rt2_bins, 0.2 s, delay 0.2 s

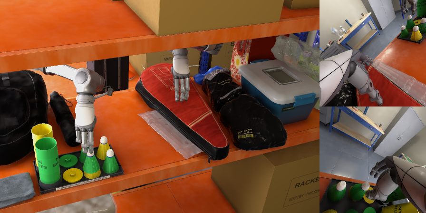R 784 -510 143, 6 -4 -100, 86 -51 7, 49, tips 13 18 135, 26 83 135, 7 84 135, -11 43 71. L 680 -63 186, 0 0 -100, -92 40 0, 104, tips 9 10 133, 25 -112 135, 6 -113 135, -11 -113 131. Base. Camera 1847 -938 1064, -69 47 -55, 53 84 5

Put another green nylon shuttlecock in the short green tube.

0 128 128 115 128 128 128 158 129 133 128 128 125 128 128 125 128 128 128 128 128 128 128 128 128 128 0 128 128 128 128 128 128 128 128 128 128 128 128 128 128 128
